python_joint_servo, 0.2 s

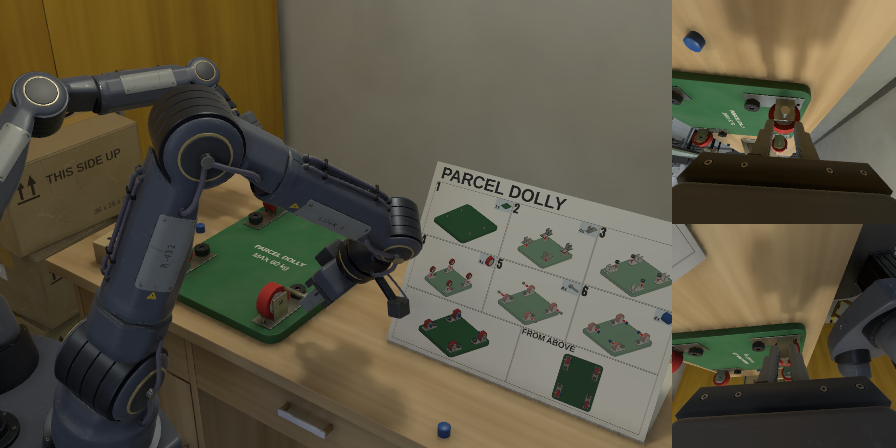R joints -5 15 -40 103 27 78 -133, 374 -284 841, 1 64 -77, -100 2 0, 14. L joints 8 59 33 47 -8 76 -79, 643 55 846, -1 -65 -76, 100 -1 0, 28. Torso joints 337. Base. Camera -411 -912 1550, 70 52 -50, 59 -81 -2
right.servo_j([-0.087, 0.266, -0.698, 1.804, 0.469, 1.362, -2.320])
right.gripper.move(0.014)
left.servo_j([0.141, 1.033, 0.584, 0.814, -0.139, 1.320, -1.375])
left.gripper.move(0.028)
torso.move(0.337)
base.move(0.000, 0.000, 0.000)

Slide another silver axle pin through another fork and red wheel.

right.servo_j([-0.078, 0.281, -0.698, 1.804, 0.471, 1.354, -2.333])
right.gripper.move(0.000)
